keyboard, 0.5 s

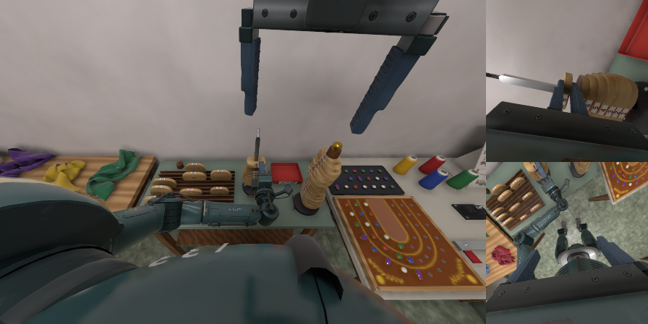R 67 93 170, 0 100 0, 95 0 -32, 110. L 75 490 449, -1 0 100, 1 100 0, 13. Base. Head 18 46. Camera 1433, 0 72 69, 100 0 0

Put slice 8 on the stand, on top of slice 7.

L> z15
